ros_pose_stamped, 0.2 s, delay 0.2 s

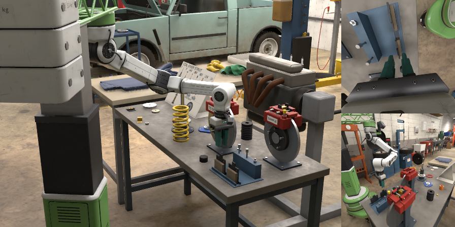R 406 -501 906, 0 0 -100, -54 84 0, 22. Base. Camera -1431 -501 1665, 94 11 -32, 11 -99 -2
pose: {position: {x: 0.4065, y: -0.5014, z: 0.9065}, orientation: {x: 0.280, y: -0.960, z: -0.001, w: 0.001}}
gripper: {position: 0.0222}
base: {forward: 0.0000, left: 0.0000, turn_left: 0.000}

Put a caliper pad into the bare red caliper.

pose: {position: {x: 0.4074, y: -0.5017, z: 0.8757}, orientation: {x: 0.284, y: -0.959, z: -0.001, w: 0.001}}
base: {forward: 0.0000, left: -0.0001, turn_left: 0.000}
